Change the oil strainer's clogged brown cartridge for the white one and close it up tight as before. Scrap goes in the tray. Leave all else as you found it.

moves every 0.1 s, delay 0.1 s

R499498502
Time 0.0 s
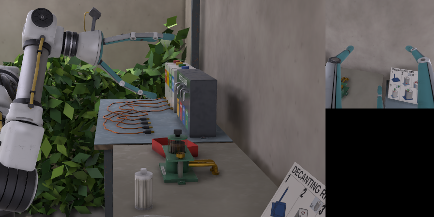C510 R497520560596516524514544411175t500404700i583548700m417548700e422577489

Re505510505
Re511513509
Re517516514
Rt500501500i499499500m501499500e520516515
R500500511501501503500t500507500i494497500m506497500e516497506
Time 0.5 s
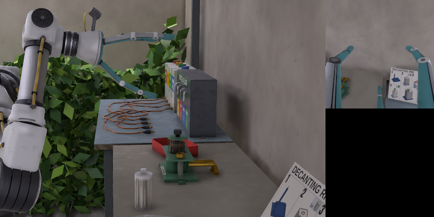C510 R497520560596516524514544411175t500404700i583548700m417548700e424578490

R503502522503502508500t500512500i490494500m510494500e513472496
R505503529504503511500t500511500i490495500m510495500e505452488
R505504530505504511500t500511500i491495500m509495500e499445486
R504504528505504511500t500511500i491495500m509495500
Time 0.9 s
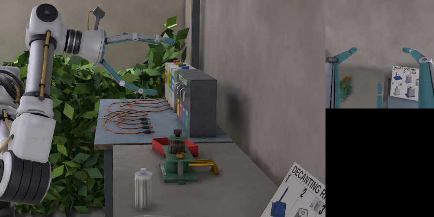C510 R498521564595521523511546412155t500416700i573542700m427542700e428571490

R504505525505504510500t500511500i491494500m509494500
R506506525505504511500t500511500i491494500m509494500
R508507533506504513500t500511500i491494500m509494500
R510509542507505517500t500511500i490495500m510495500e573484544
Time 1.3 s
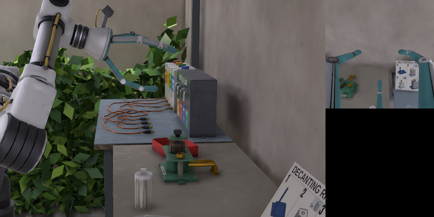C510 R499524571593530520501552414127t500431700i561535700m439535700e429554487

R512511551508506520500t500511500i490495500m510495500e572476550
R511512555508507522500t500511500i490495500m510495500e561467550
R511514556509508522500t500511500i490494500m510494500e548465546
R512516556509508523500t500512500i490494500m510494500e539467543
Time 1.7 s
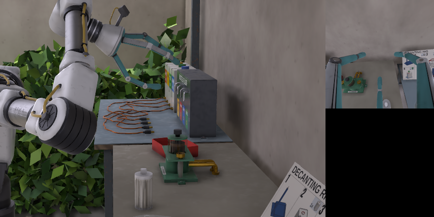C510 R503528584587546518486558420098t500446700i548528700m452528700e452548502

R513519556509508523500t500512500i490494500m510494500e531470539
R514520555510508524500t500503499i496498499m504498499e525473536
R513522554510508523500t500515497i481489496m519489496e520476533
R514524553510508523500t500502500i497498500m503498500e516478529
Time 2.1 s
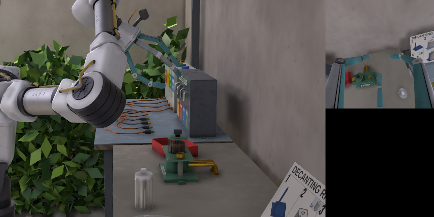C510 R507535601575565517465559428071t500459700i537521700m463521700e464537517

R514526551509509523500e514478530
R514527551508510524500e513477531
R513529549506511524500e513478533
R513531547504513523500e514482536
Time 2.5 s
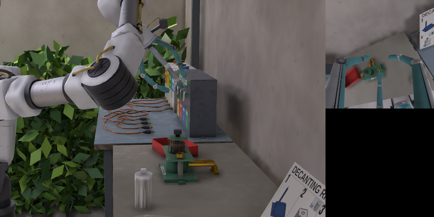C510 R511544617558579518444555438064t500462699i533519699m467519699e470529527

R513533543502514522500
R512535541501514522500e517498543
R510537537499515522500e515499542
R510539533498515522500e514501543
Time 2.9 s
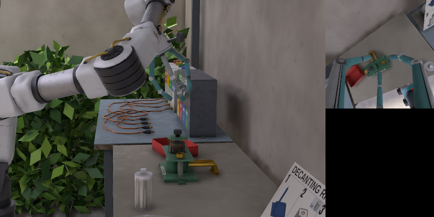C510 R514555630539591514424540449064t500462700i533519699m467519699e475525540

R509540528497515521500
R507542524496515521500e512511539
R506544518495515520500e509508534
R505545513494515519500
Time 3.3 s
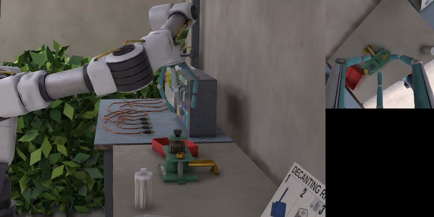C510 R516568639518598507410519461064t500462700i533519699m467519699e479526553

R503543508495512515500
R502540504
R500530502
hold
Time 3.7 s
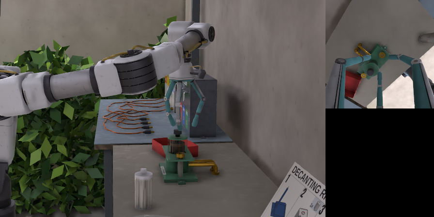C510 R516582641501600500404501473064t500462700i533519699m467519699e482529561

R498507500
hold
hold
R499499501
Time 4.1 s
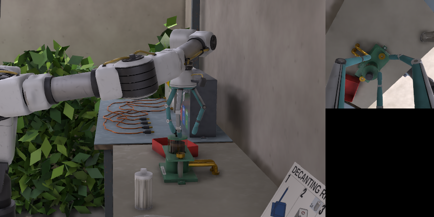C510 R516586641500600500403500474064t500462700i533519699m467519699e482532561

hold
hold
hold
R498497502
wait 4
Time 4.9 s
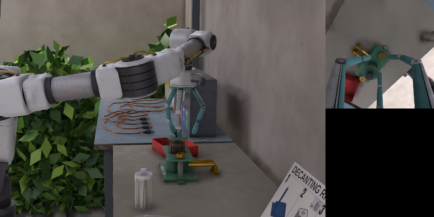C510 R516586642500600500403500474064t500462700i533519699m467519699e482531561

R496506498t500503500i497498500m503498500
R495515496t500505500i496498500m504498500
R494527494500499500500t500505500i496498500m504498500
R495535495t500505500i496497500m504497500
R496536497t500505500i496497500m504497500
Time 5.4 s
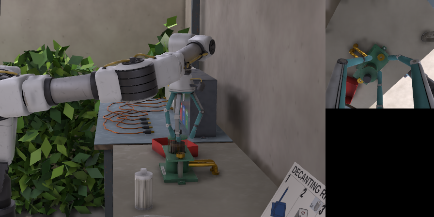C510 R515591640500600500404500474055t500467700i530517700m470517700e482533560

R497532499t500504499i495497499m505497499
R498526500t500515496i481489495m519489495
R498519500t500504499i495498499m505498499
R499512501t500496502i505503502m496503502
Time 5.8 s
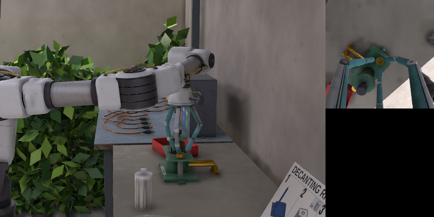C510 R515600640500600500404500473035t500475698i521511698m479511698e482539557

R499506501i510506503m490506503
R499502501t500496501
hold
hold
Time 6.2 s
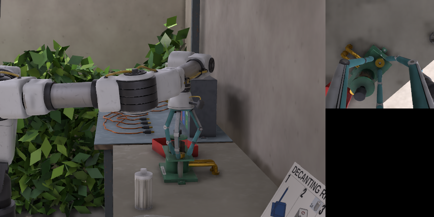C510 R515603640500600500404500473045t500471700i525514700m475514700e482540557

hold
Rt500503500i497499500m503498500
Rt500505500i496497500m504497500
Rt500505500i496497500m504497500
Rt500505500i496497500m505498500
Rt500505500i495498500m505498500
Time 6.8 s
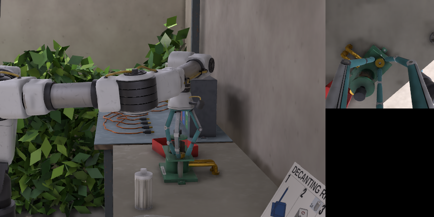C510 R515603640500600500404500473036t500476700i521512700m479512700e482540557

Rt500505500i495498500m505498500
Rt500505500i495498500m504497500
Rt500500499i500500499m500499500
Rt500509497i488493496m511493496
Rt500519493i476486490m523487490
hold
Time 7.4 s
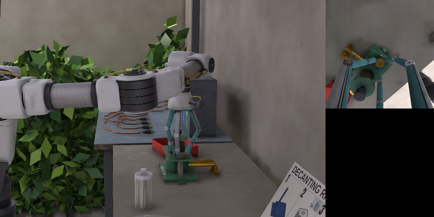C510 R515604640500600500404500473025t500481699i517510699m485509699e482540557

Rt500517494
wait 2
R498498501500481499500
R498498501500461499500
R498498501500444499500
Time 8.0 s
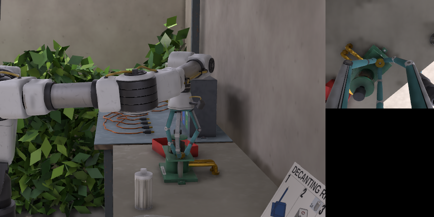C510 R515604640500600500406500466024t500482699i516510699m485509699e482540557

R499498501500440500500
R499498501500454500500
R499499501500472500500
hold
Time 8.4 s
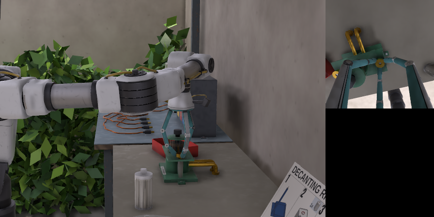C510 R515604640500600500438500421024t500483698i516510699m485509699e482541557

hold
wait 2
Rt500512497i484489494m517491494
Rt500504499i494496498m506497498
Rt500499500i501500500m499500500
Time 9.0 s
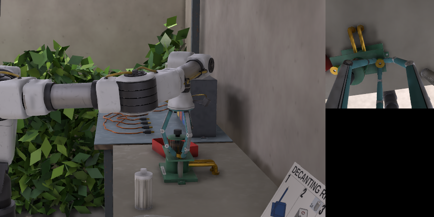C510 R515604640500600500444500417026t500482699i517511699m483510699e482541557

Rt500499500i501501500m499501500
Rt500498500i501501500m499501500
Rt500498500i502501500m499501500
Rt500494500i505502500m495503500
Rt500493500i506503500m493504500
Rt500494501i505502500
hold
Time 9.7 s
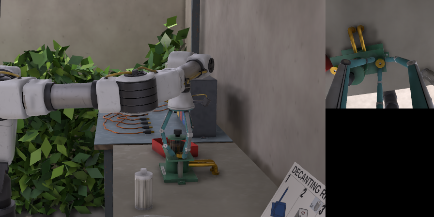C510 R515604640500600500444500417039t500475699i522514700m478513700e482541557

R499498500500501500500
R499498500500508500500t500499500
R499499500500515500500
R499500500500521500500
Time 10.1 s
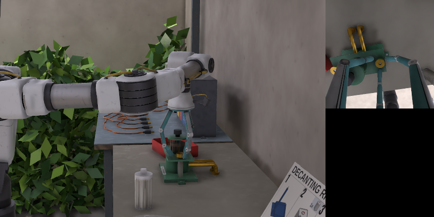C510 R515603640500600500442500418045t500472700i525515700m475515700e482541557

R499500498500524500500
R500500486500522500500
R499500476500518499500
R483499481
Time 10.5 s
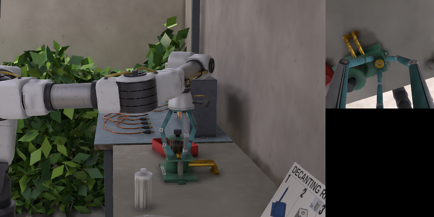C510 R515604639500600500425500433045t500471700i525515700m475515700e482541556

R468499498499506500500
R470499526
R485499547t500505499
R512499548499499501500t500514498
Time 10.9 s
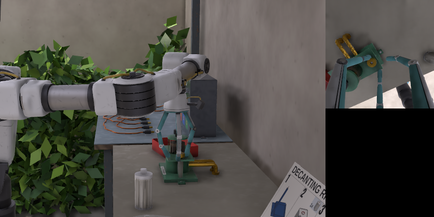C510 R511604635501600500419501442053t500459701i525515700m475515700e481541552

R538499531t500510498
R549499498t500501500
R542499470i499492499
R517499453t500498501i499478499e493499457
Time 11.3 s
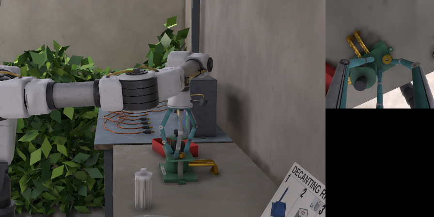C510 R516604646499600499419499442053t500474699i525534700m475515700e483541564

R484499451i498491499
R457498471t500499500i500498500
R446499497m513506499
R460499528m513503499
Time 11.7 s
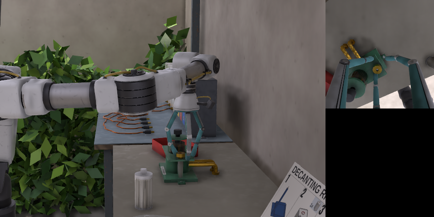C510 R517604634501600500419500442049t500471700i525513699m465512700e481541552

R483499551m503501500
R509499554t500510498m500502500
R535498535t500512498m498500500
R548499499t500502500i501501500
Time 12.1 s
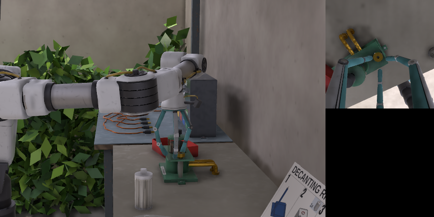C510 R510604643501600500419500442045t500470699i524514699m476515699e483540559

R542499470i497492499
R517499452t500498500i497478499
R483499451t500499500
R457498471i500498500
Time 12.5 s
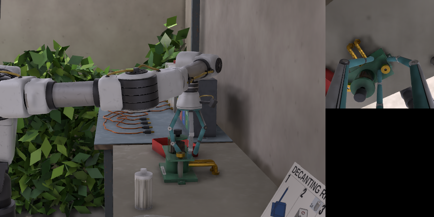C510 R521604642500600499419499442046t500472699i525518699m475514699e483540560

R446499497m515510499
R460499528m513504499
R483499551i501501500m502500500
R509499553t500510498
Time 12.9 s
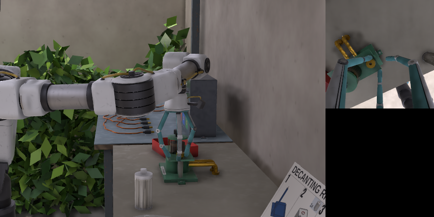C510 R511603633502600500418502443050t500462701i524514699m476515699e481541551

R535499535t500512498m498499500
R548499499t500502500
R542500470i497491499
R516499453t500498501i494482499
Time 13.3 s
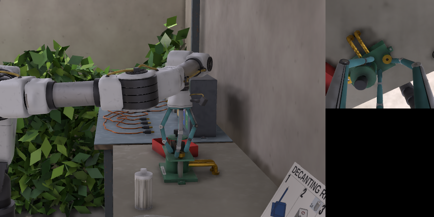C510 R516603646500600499419499442053t500473699i528534700m475515699e483541564

R483499450i497492499e490500445
R457498471i500497500
R446499496i502500501m515510500
R460499529m512503499
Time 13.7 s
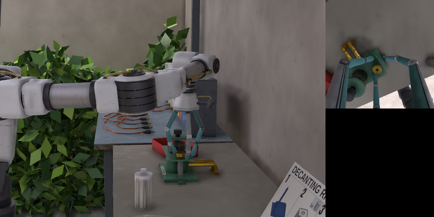C510 R519603635500600500419500441052t500471700i524513699m459506700e481541552

R483499551i500501500m502500500
R509499554t500510498m499500500
R536498535t500512498
R548499499t500502499m499500500
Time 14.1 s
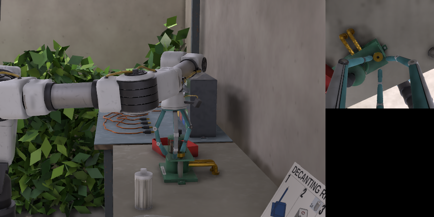C510 R510603643501600500419500442045t500470700i525514700m476515699e483540559

R542499470i498492499
R516499452t500498500i498477499
R483499451
R457498471i500498500
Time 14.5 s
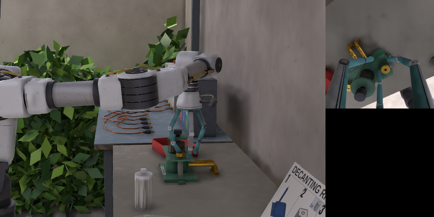C510 R522603640500600500419500442047t500472699i525516699m470513700e483540560

R446499497m515510499
R461499529m512503499
R483499551i501501500m502500500
R509499553t500510499m499499500
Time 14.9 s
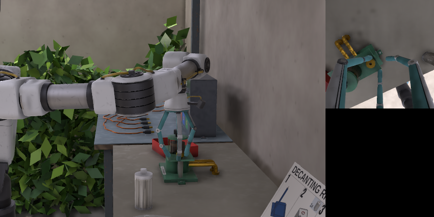C510 R511603633502600500418502443050t500462700i524514699m476515699e481540551

R535499535t500512499
R548499499t500502500
R542500470i497491499
R516499452t500498500i494482499
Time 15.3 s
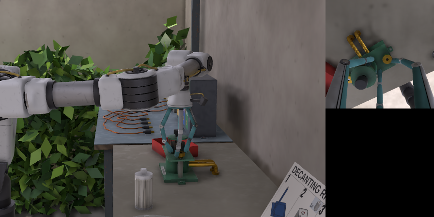C510 R516603646500600499419499442053t500473699i528534700m475514699e483540565

R483499450i497492499
R457498471i500497500m505502500e492501458
R446499497i502499500m515511500e496499481
R460499528m513504499e503497515
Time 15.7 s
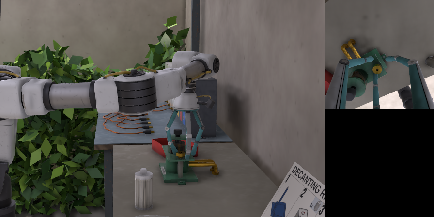C510 R517603634501600500419500442049t500471699i524513699m465512700e481541552

R483499551i501501500m502500499
R509499554t500510499m499499500
R536498535t500512498m498499500
R548499499t500502500
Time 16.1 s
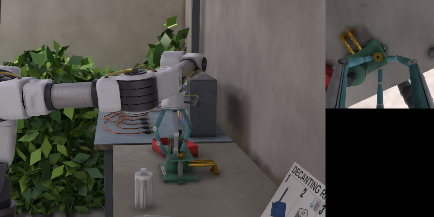C510 R510603643501600500419500442045t500470699i525514699m476515699e483540559

R542500469i497491499m499500500
R516499452t500498500i493482499
R484499451t500499500i497492499
R461498473i501497500
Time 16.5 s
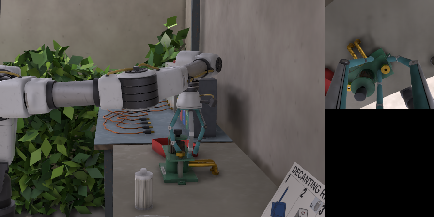C510 R522603640500600500419500442047t500472699i524517699m470512700e483540560

R455499498i502499500m515510499
R476499516m514504499
R500499525i500501500m502500500
R509499522500499501500
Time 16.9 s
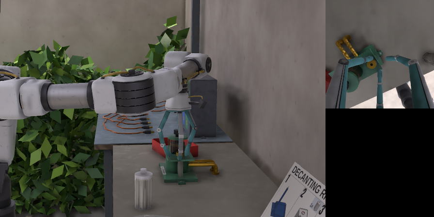C510 R512603634501600500419501442047t500467700i525513699m476515699e481540551

Rt500506499m498499500
Rt500502500
Rt500500501m499500500
Rt500499500
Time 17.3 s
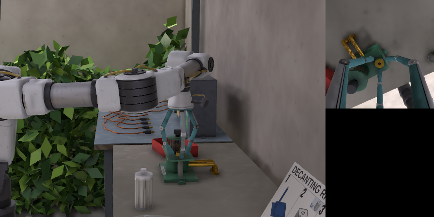C510 R515603639500600500419500441044t500472699i525514699m476515699e482540557

hold
hold
hold
R500499487
R499499477
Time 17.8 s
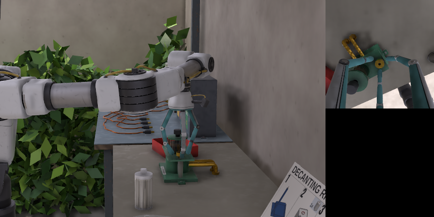C510 R515603639500600500419500441045t500471699i525514699m475515699e482540557

R484498481
R468498497
R470498526
R485499547500500501500
